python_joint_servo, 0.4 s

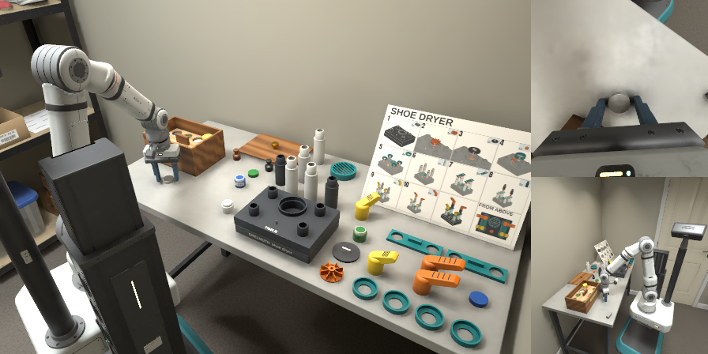R joints 62 7 131 0 42 -20, 229 -324 15, 0 -1 -100, 67 74 0, 52. Torso joints 305. Base. Camera -858 155 752, 64 -54 -55, -67 -74 -4
arm.servo_j([1.089, 0.125, 2.280, -0.003, 0.730, -0.347])
arm.gripper.move(0.052)
torso.move(0.305)
base.move(0.000, 0.000, 0.000)

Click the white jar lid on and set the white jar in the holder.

arm.gripper.move(0.025)
